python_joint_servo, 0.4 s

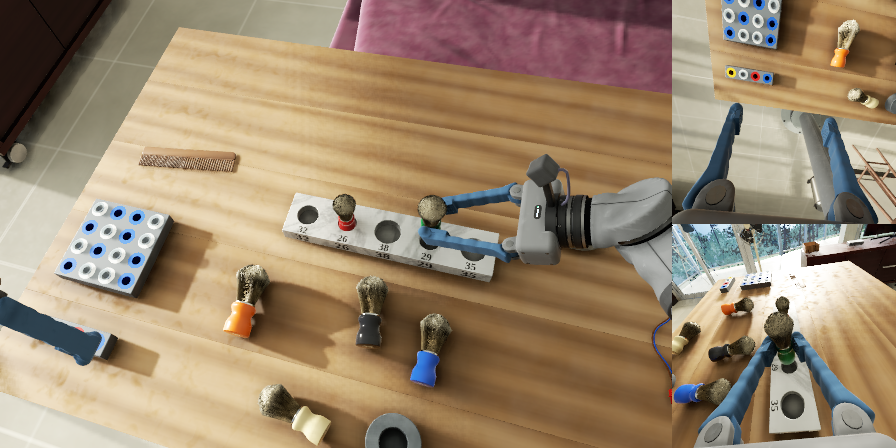R joints 52 64 -67 65 -46 71 -119, 612 -390 89, 41 82 -40, 90 -43 4, 25. L joints 95 27 -84 97 136 -120 84, 518 81 223, 0 0 -100, -46 -89 0, 124. Camera 298 -256 718, 48 0 -88, -18 -98 -10
right.servo_j([0.907, 1.119, -1.169, 1.136, -0.811, 1.233, -2.078])
right.gripper.move(0.025)
left.servo_j([1.653, 0.476, -1.470, 1.698, 2.376, -2.097, 1.470])
left.gripper.move(0.124)

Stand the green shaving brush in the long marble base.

right.servo_j([0.883, 1.081, -1.165, 1.057, -0.789, 1.281, -2.116])
right.gripper.move(0.000)
left.servo_j([1.653, 0.476, -1.470, 1.697, 2.377, -2.097, 1.469])
